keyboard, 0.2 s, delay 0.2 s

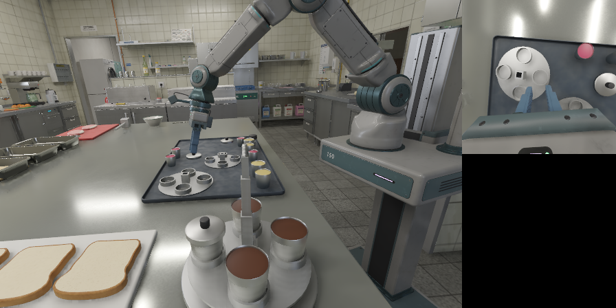R -135 223 702, -23 96 -15, -25 9 96, 26. Camera 1170, -2 33 94, 100 5 0

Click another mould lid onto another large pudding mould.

> a9 f5 w46 i1 e8 l1
